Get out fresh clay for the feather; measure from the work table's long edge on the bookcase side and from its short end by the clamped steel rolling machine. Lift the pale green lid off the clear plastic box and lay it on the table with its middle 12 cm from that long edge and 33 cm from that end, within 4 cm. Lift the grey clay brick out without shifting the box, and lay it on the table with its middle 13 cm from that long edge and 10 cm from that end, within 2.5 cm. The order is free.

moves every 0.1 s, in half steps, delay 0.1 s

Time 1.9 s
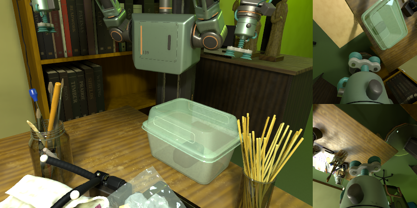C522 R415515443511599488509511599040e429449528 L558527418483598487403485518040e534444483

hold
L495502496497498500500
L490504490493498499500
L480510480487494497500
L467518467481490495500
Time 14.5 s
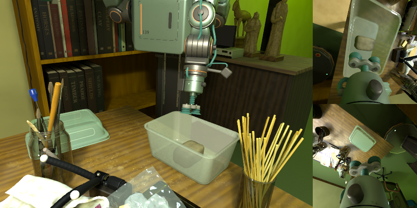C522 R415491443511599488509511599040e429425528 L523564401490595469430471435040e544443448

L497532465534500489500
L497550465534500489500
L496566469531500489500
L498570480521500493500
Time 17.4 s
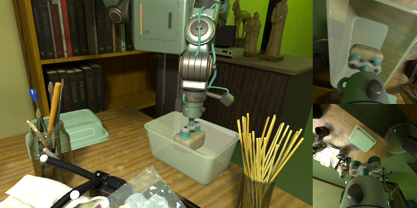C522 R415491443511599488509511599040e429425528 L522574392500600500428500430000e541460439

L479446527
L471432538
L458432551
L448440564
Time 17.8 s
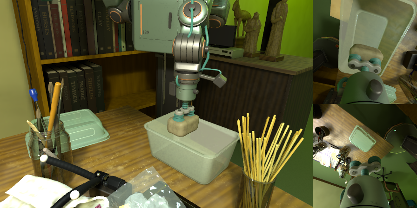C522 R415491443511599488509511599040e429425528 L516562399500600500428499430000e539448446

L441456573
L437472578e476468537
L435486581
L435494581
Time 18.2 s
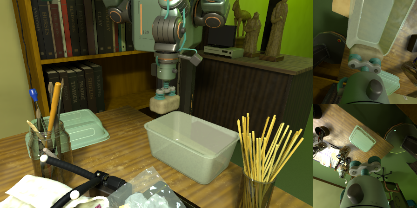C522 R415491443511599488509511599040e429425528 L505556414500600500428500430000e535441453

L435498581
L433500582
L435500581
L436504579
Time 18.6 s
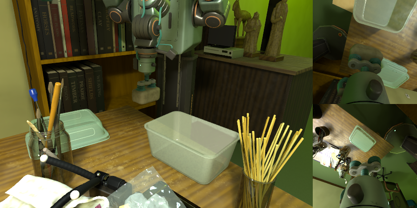C522 R415491443511599488509511599040e429425528 L491556431500600500428500430000e527438461

L437518578
L441536573
L449558562e452544500
L459576549e460562477
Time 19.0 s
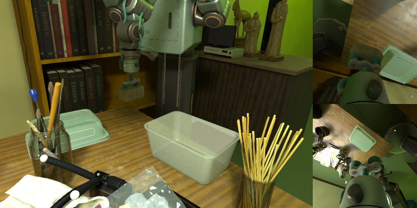C522 R415491443511599488509511599040e429425528 L476563449500600500428500430000e514443467

L471586538e471576459
L480586525e473580459
L491572515e478566473
L495554506e487554477
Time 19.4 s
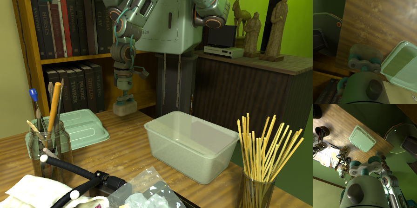C522 R415491442511599488509511599040e429425528 L472580455500600501428500430000e509456460

L499536502e498538480
L502524501e501528483
L502512501e502514491
Le502502497
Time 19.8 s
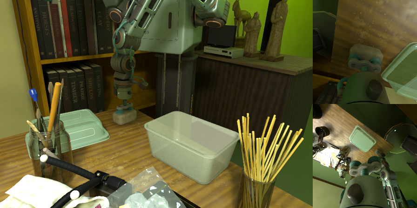C522 R415491443511599488509511599040e429425528 L471587456500600501428500430000e508465456

L500500500
L500500500498500499500
L500502500498500499530
hold
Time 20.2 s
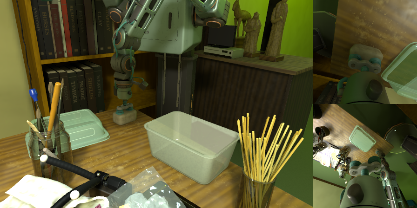C522 R415491443511599488509511599040e429425528 L471587455500600500428500430000e508465456

hold
hold
L500498500
L500486500
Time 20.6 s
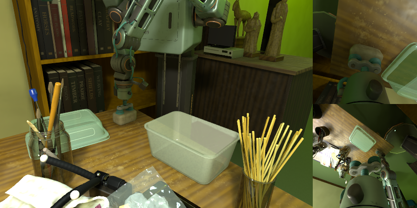C522 R415491443511599488509511599040e429425528 L471587455500600500428500430040e508465456

L500472500499500502500
L503452502494500511500
L506436505488500519500
L508430506484500523500
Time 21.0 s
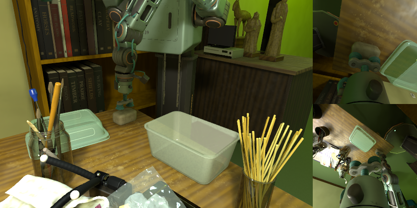C522 R415491443511599488509511599040e429425528 L472578456493600495429492431040e512456457

L509432507482500526500e547438508
L511436506482500529500
L509442505484500528500
L506454505487500520500
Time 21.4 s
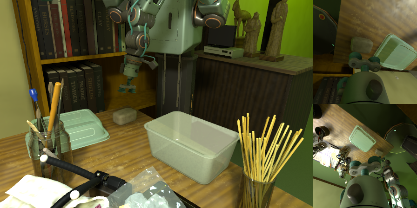C522 R415491443511599488509511599040e429426528 L474564457473595483433469433040e522444460

L504470505490500513500
L500486503495500506500
L500496500
hold
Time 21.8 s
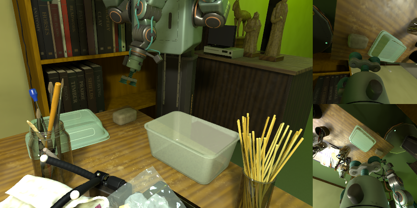C522 R415491443511599488509511599040e429426528 L474560458467592478435462435040e524440461

hold
hold
hold
hold
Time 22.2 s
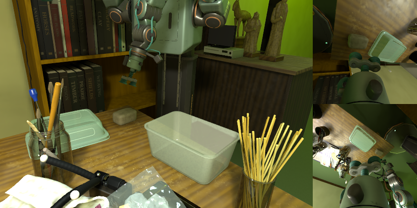C522 R415491443511599488509511599040e429426528 L474560458468592479435462435040e524440461

hold
hold
hold
hold
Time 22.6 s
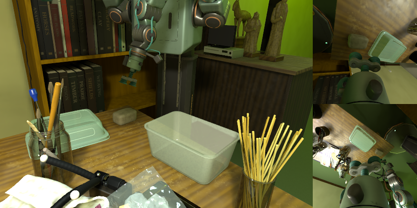C522 R415491443511599488509511599040e429426528 L474560458468592479435462434040e524440461

done
